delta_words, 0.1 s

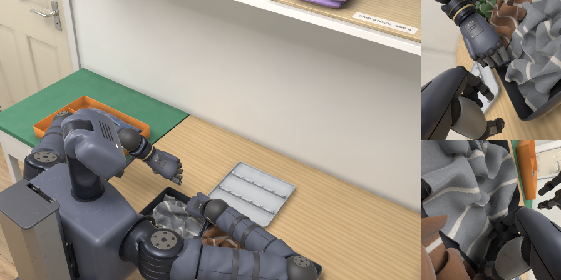R 32 1165 1050, 30 84 46, -84 0 55, 22, tips 14 21 124, 15 73 125, 6 43 74, -10 40 66, -21 39 59. L -76 1082 1133, 28 87 42, -83 0 55, 19, tips 15 -23 125, 15 -71 125, 6 -43 74, -10 -40 66, -22 -39 59. Camera 1183, 3 62 78, 100 -5 0

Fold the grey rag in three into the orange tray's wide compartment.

R down 2 tipaway 0 close 7t501505500i500497501m500500500r500500500l500500499 L right 0 close 1t500500500i500500500m500500500r500500500l500500501
